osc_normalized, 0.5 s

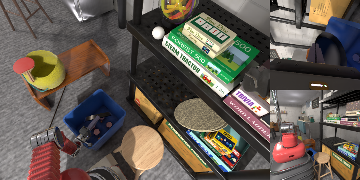R 368 474 397, 92 38 -13, -10 -9 -99, 2. Camera 289 22 1567, 34 35 -87, 78 -62 6

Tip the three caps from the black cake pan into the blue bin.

[0.005, -0.008, 0.359, 0.025, 0.003, 0.014, 1.00]
